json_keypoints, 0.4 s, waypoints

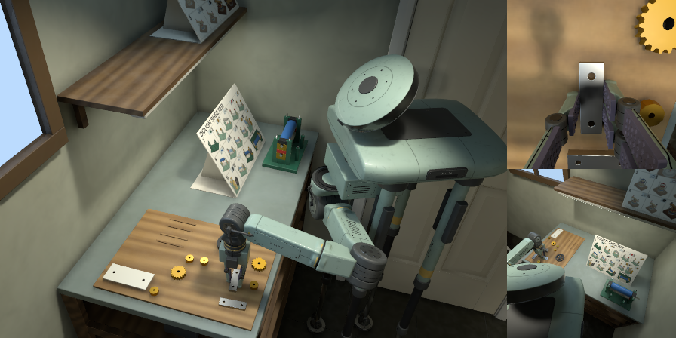R 565 205 28, 0 0 -100, -95 30 0, 24. Base. Camera 653 1026 1082, -13 -78 -61, -99 14 3
{"arm": {"points": [565.2, 205.0, 148.2, 585.6, 198.3, 28.1, 544.0, 211.5, 28.2]}, "base": [0.0, 0.0, 0.000]}

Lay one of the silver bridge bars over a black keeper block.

{"arm": {"points": [552.1, 176.7, 186.1, 570.5, 170.6, 66.1, 533.1, 182.5, 66.1]}, "base": [-0.2, 0.0, 0.000]}
